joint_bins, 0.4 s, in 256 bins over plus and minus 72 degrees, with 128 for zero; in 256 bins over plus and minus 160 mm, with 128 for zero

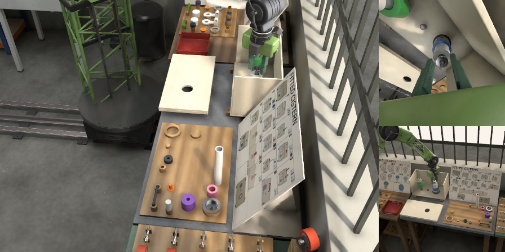R joints -10 52 96 0 32 -97, 905 147 946, 0 0 -100, 96 30 0, 36. Torso joints 783. Base. Camera 1702 -682 1819, -58 39 -71, 58 82 -2

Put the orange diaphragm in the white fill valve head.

128 122 127 128 135 128 89 128 128 128 128
